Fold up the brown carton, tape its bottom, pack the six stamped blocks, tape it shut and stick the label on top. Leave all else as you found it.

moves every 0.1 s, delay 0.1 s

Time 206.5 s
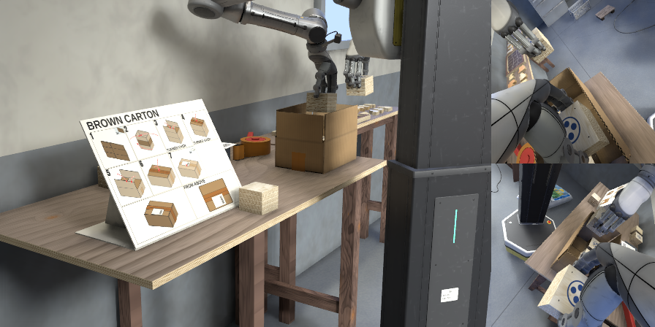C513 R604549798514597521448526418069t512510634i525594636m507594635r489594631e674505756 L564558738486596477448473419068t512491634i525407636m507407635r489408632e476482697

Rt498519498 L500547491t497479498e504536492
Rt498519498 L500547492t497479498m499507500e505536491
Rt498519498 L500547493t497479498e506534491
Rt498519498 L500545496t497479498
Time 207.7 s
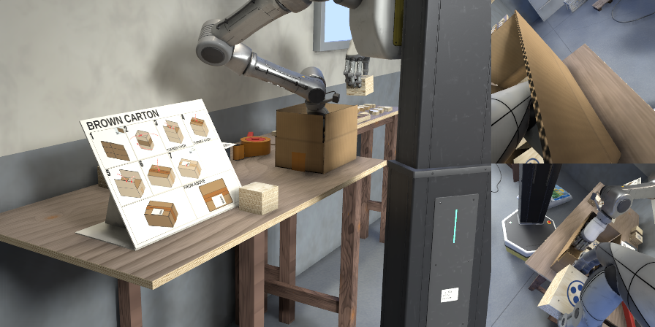C513 R604549797514597521448526418069t512510634i525594636m507594635r489594631e674505756 L563600734486596478448474418068t512493634i525408636m506408635r489408631e482512689

Rt498519498i499490500 Lt497480499i500507500m500504500
Rt498519498 Lt498487499i500504500m500502500r500502500
Rt498519498 Lt500497500i500501500m500501500r500501500
Rt498519498 Lt500501500i500499500m500499500r500499500
Rt498519498
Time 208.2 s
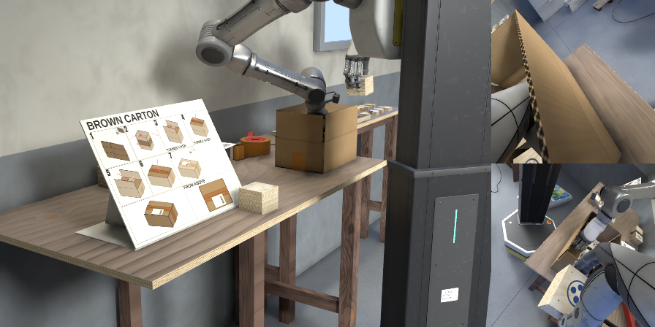C513 R604549797514597521448526418069t512510634i525594636m507594635r489594631e674505756 L563600734486597478449474418070t511494633i525408635m507408635r489409631e482512689

Rt498519498 Lt500499500i500499500m500499500r500498500
Rt498519498 Lt500499500i500499500m500499500r500498500
Rt498519498 Lt500502500i500496500m500496500r500496500
Rt498519498
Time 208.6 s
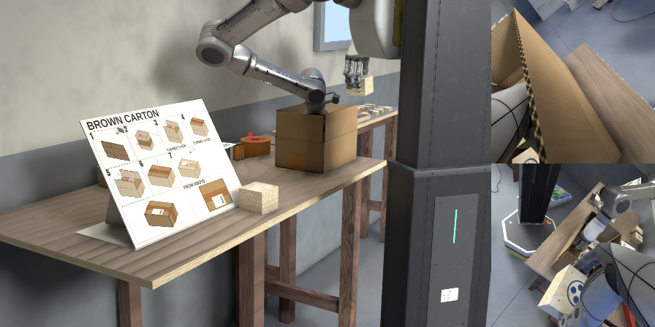C513 R604549797514597521448526418069t512510634i525594636m507594635r489594631e674505756 L563600734486596478449473418073t511496633i525407635m507407635r489407631e482512689

Rt498519498 Lt500503500
Rt498519498 Lt500501500
Rt498519498 Lt500499500i500499500r500498500
Rt498519498 Lt500498500
Rt498519498 L500499499498500501500t500497500
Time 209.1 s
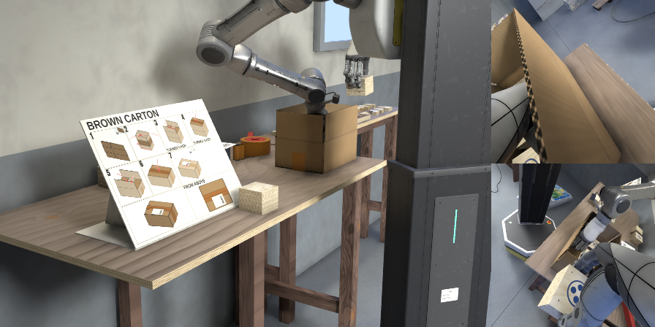C513 R604549797514597521448526418069t512510634i525594636m507594635r489594631e674505756 L563600734486596477449473419079t511498633i525403635m507403635r489403631e482512689

Rt498519498 L501497499493499504500
Rt498519498 L501495499488498508500
R501499499t498519498m500494500 L501494499486498510500e520478533
Rt498519498 L501494498485498510500
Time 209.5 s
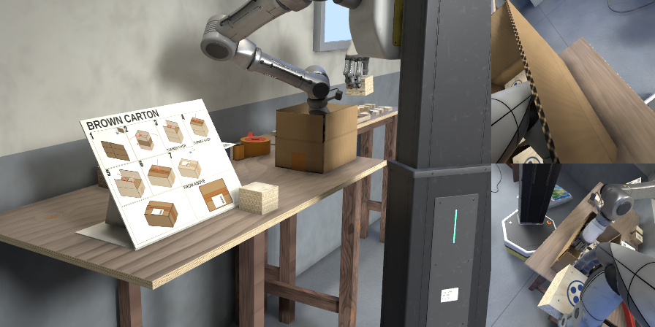C513 R604549797514597521448526418069t512510634i525594636m507594635r489594631e674505756 L563599733480592466452460422078t511496633i525402635m507402635r489402631e485509695

Rt498519498 L500494498485498509500
Rt498519498 L499495497485498509500m500500501
Rt498519498 L498495496486497509500
Rt498519498 L499493497487498508500i499500500
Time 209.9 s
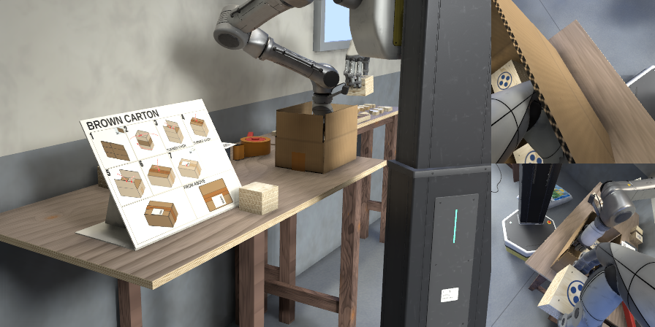C513 R604549797514597521448526418069t512510634i525594636m507595636r489594631e674505756 L562597732470579446461438432078t511496633i525402635m507402635r489402631e494502707

Rt498519498 L500486499
Rt498519498 L501478501500500500500
Rt498519498 L501467502505501497500
Rt498519498 L501461504509501495500
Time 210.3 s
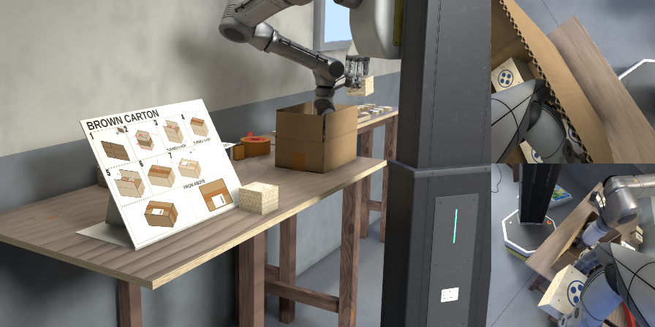C513 R604549798514597521448525418069t512510634i525594636m507595636r489594631e674505756 L563590732467573440465432436078t511496633i525402635m507402636r489402631e498497711

Rt498519498 L501459505512502493500e478476492
R499497497t498519498 L501461504513502492500e476479488
R495494491t498519498e500492503 L500462504513502491500e476482485
R489490483t498519498e501488504 L500463504513502491500
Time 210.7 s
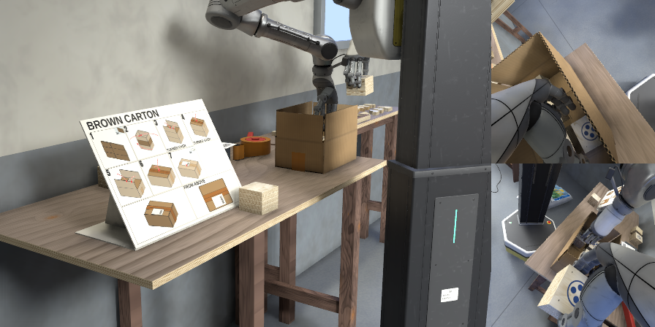C513 R603549797514597521448525418069t512510634i525594636m507595636r489594631e674505756 L563574735474586456457448426078t511496633i525402635m507402636r489402631e488488707

R482486473t498519498e498492503 L500464504513502492500
R477484466t498519498 L497466502513502492500
R474486462t498519498 L487472499511501493500
R473491461t498519498 L474479495508501495500
